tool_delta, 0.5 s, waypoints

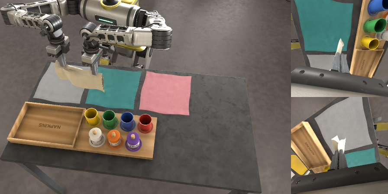R -396 837 769, -5 98 -17, 31 17 94, 2. L -237 838 717, -6 99 -15, -29 -16 -94, 2. Base. Camera 1003, 0 82 57, 100 0 0

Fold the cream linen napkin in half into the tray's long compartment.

R502501499500500500499 L499499498500500500501 B497500499
